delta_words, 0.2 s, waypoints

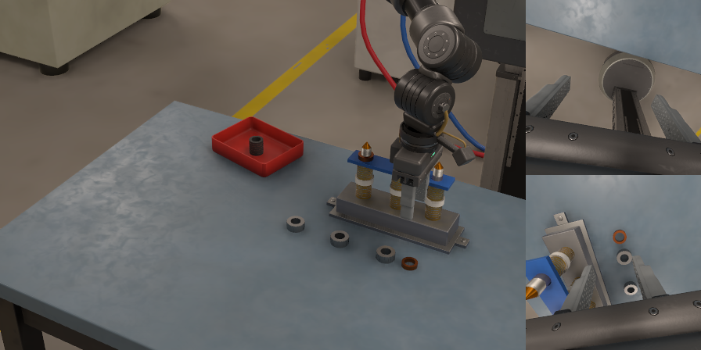R 252 876 1229, 1 100 1, -50 1 -87, 51. L 642 734 1356, 0 100 0, -89 0 46, 110. Base. Camera 1851, 0 55 83, 100 1 0

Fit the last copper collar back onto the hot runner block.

R right 1 down 50 near 13 tipnear 1 L left 1 away 1 B500500500
